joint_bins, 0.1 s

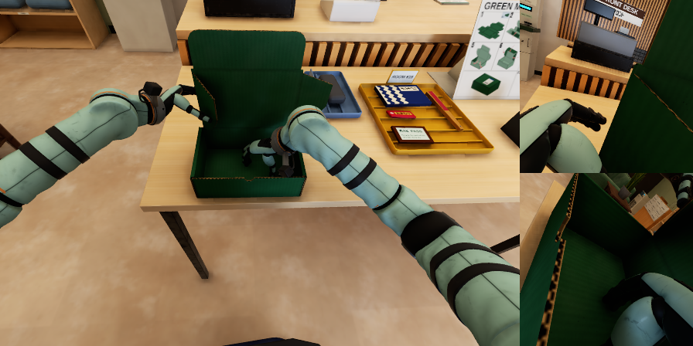R joints 53 31 -30 94 76 -86 20, 573 -77 795, 1 0 -100, 64 77 1, 61, tips 12 2 105, 18 77 105, 3 76 105. L joints 68 44 -47 83 79 -32 77, 674 39 926, 5 -89 -45, -100 -6 0, 81, tips 13 14 102, 17 -89 104, 4 -90 105. Torso joints 168. Base. Head -8 39. Camera 191 -11 1275, 60 -11 -79, -14 -99 3

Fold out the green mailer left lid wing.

128 128 128 128 128 128 128 197 128 128 128 128 128 128 128 128 128 128 128 128 128 126 128 129 255 128 128 128 128 128 128 128 128 128 128 128 128 128 128 128
